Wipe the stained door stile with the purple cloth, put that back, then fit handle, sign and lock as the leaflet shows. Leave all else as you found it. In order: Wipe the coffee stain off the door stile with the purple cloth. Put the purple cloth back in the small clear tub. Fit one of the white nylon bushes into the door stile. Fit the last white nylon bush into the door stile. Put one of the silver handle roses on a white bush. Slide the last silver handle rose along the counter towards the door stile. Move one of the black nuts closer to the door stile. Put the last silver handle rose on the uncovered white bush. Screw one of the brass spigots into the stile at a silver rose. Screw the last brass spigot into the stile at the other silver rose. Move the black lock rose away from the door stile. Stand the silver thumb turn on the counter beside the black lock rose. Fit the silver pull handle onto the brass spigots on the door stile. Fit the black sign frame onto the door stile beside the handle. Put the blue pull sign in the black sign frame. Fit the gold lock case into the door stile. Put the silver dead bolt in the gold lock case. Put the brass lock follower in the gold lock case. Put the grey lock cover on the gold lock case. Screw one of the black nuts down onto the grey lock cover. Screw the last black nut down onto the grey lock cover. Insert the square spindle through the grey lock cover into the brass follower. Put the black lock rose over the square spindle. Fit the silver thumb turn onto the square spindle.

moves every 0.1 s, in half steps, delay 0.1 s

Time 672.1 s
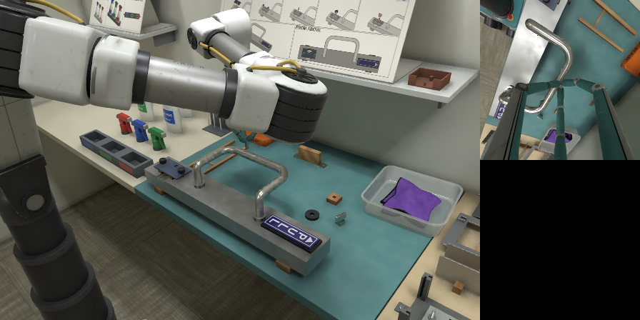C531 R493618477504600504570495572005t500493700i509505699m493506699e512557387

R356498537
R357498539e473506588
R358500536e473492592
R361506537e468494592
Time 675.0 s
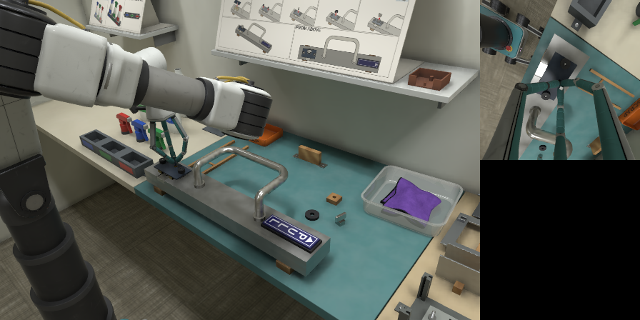C531 R441640491506600504569492572005t500491700i508504698m493506698e495572418

R497502499
R497506499t500501500i492500498
R497508499
hold
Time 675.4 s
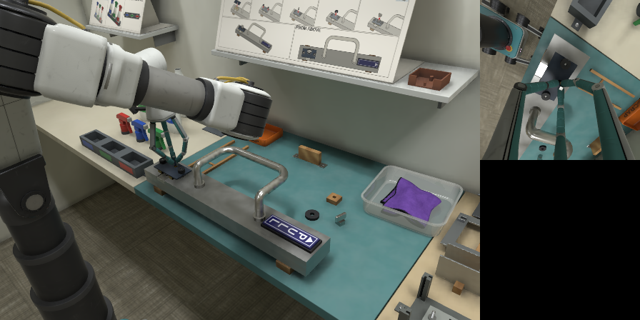C531 R441641491506600504569493572004t500491700i507504698m494506698e495573418

hold
hold
R497496499
R497492499
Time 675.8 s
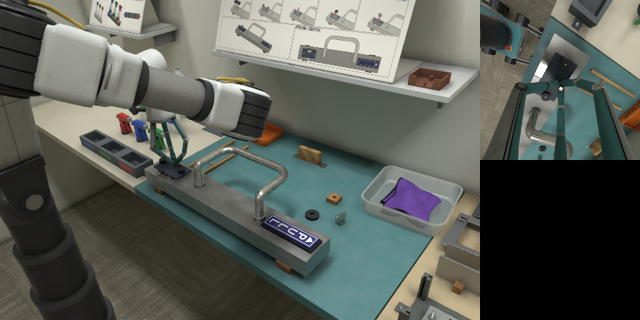C531 R441641491506600504569492572005t500492700i508504698m494506698e495573417

R496492500
hold
hold
hold
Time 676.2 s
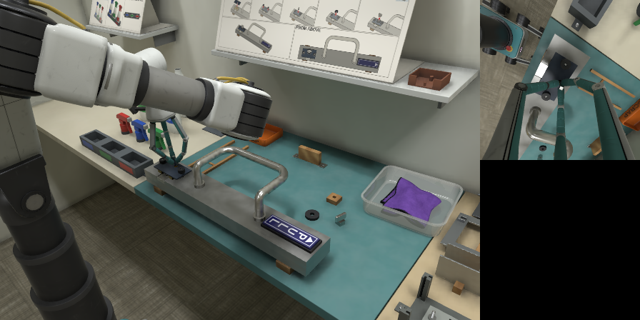C531 R441640491506600504569493572006t500492700i509505699m493506699e495573418

R498498501
R498500501
hold
R496500500
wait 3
R496500497
hold
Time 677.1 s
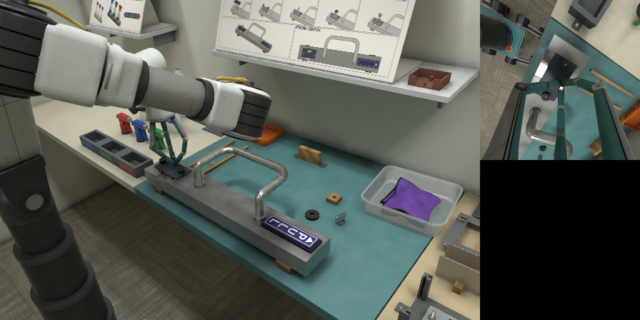C531 R441641491506600504569493572006t500492700i509505699m493506699e494573418

R499500498
hold
hold
R498500501
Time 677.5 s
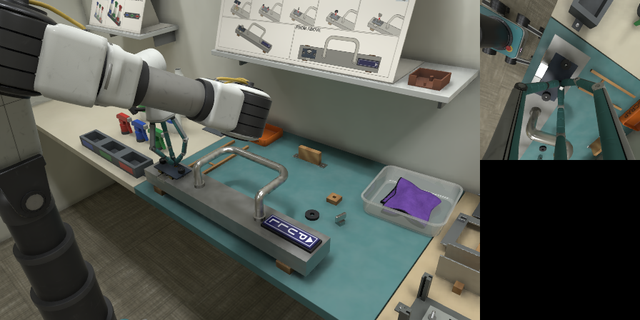C531 R441641491506600504569493572006t500492700i509505699m493506699e494573418

hold
R498502501
R497504499
hold
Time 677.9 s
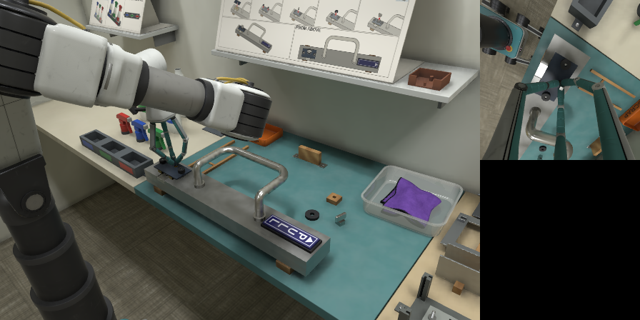C531 R441641491506600504569493572006t500492700i509504699m493506699e494573418

hold
hold
R498496501
R498492501
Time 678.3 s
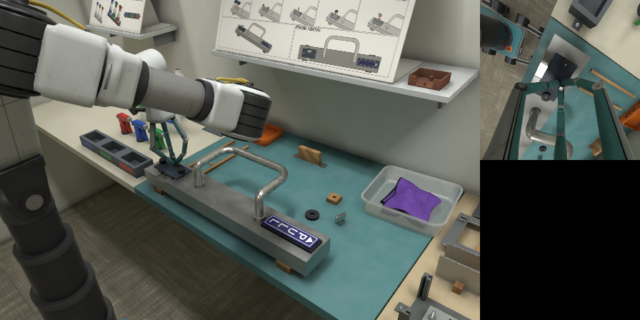C531 R441641491506600504569492572006t500492700i509504699m493506699e494573417

R498492501500508500500
R496494500500514500500e500498500
R496498502500514500500
R499502503
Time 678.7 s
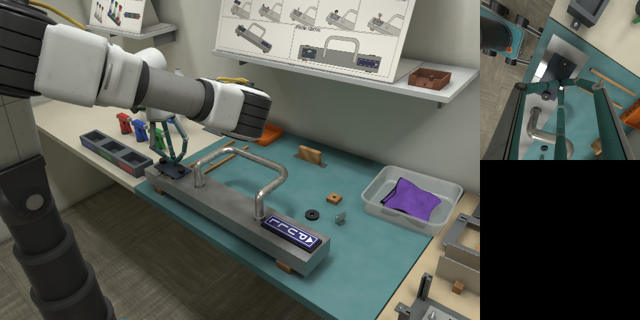C531 R441640491506600504571493570006t500492700i510504699m493506699e494573418

R499502503
R496502500
R493500499
R492500498
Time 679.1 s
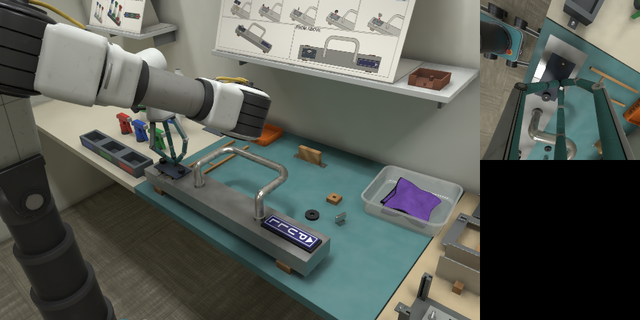C531 R441641491506600504574493567006t500492700i510504699m493506699e494573418

hold
R495500496
R497500495
R500500496
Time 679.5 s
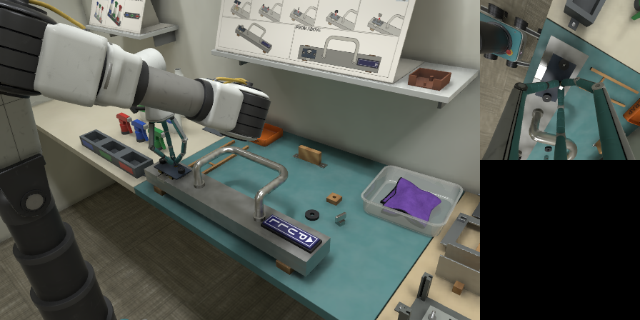C531 R440641491506600504574493567006t500492700i509505699m493506699e494573418

R501500497
R503500501
hold
R502500504
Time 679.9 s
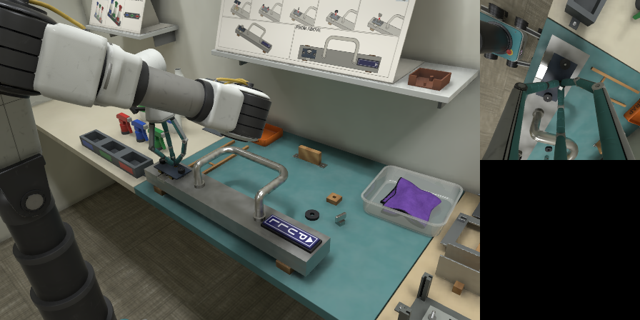C531 R441641490506600504574493567006t500492700i510504699m493506699e494573417

hold
R497500504
R495500503
R494500501
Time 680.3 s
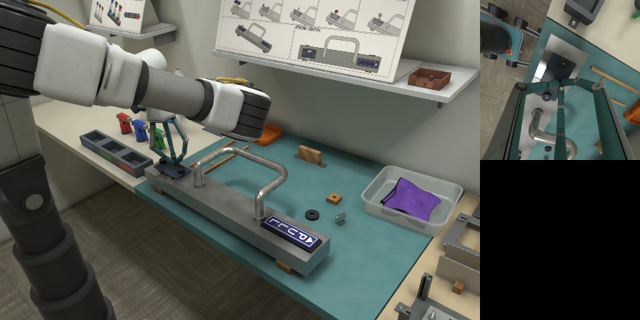C531 R441641491506600504574493567006t500492700i509504699m493506699e494573418

hold
R495500498
hold
R496502497
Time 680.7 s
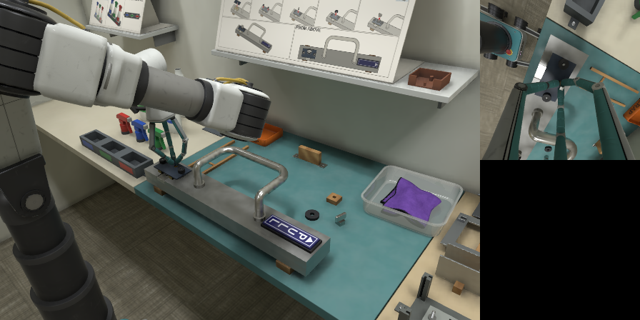C531 R441641491506600504574493567006t500492700i509504699m493506699e494573418

hold
hold
R498502501
hold
